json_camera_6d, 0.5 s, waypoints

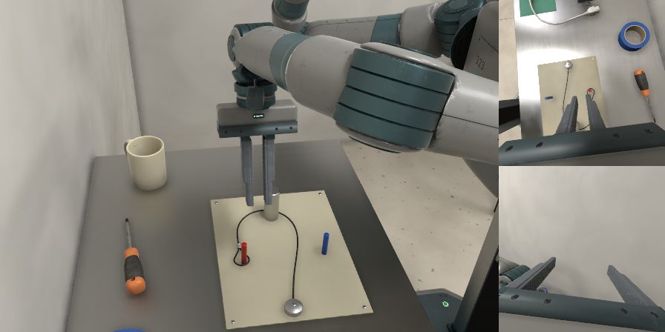R -65 -367 945, -80 41 -44, -58 -37 73, 128. L 16 54 913, 3 94 34, -99 8 -11, 20. Camera 727, 1 -80 -59
{"right": {"position": [-0.065, -0.367, 0.945], "rotation": [-0.134, -0.837, -0.531, -0.582, -0.367, 0.725], "gripper": 0.128}, "left": {"position": [0.016, 0.054, 0.913], "rotation": [0.133, 0.336, -0.932, -0.991, 0.075, -0.114], "gripper": 0.020}}

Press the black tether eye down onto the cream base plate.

{"right": {"position": [-0.065, -0.367, 0.945], "rotation": [-0.133, -0.837, -0.532, -0.582, -0.368, 0.725], "gripper": 0.128}, "left": {"position": [0.018, 0.053, 0.912], "rotation": [0.134, 0.336, -0.932, -0.990, 0.080, -0.114], "gripper": 0.020}}
